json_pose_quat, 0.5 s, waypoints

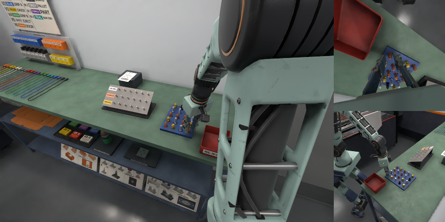R 451 -50 50, 14 5 -99, -28 96 1, 27. Base. Camera 3 123 562, 74 -11 -66, -15 -99 0
{"arm": {"position": [0.451, -0.050, 0.050], "rotation": [0.072, -0.143, 0.987, 0.013], "gripper": 0.027}, "base": [0.000, 0.000, 0.000]}

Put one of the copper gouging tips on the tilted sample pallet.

{"arm": {"position": [0.451, -0.049, 0.037], "rotation": [0.070, -0.143, 0.987, 0.013]}}
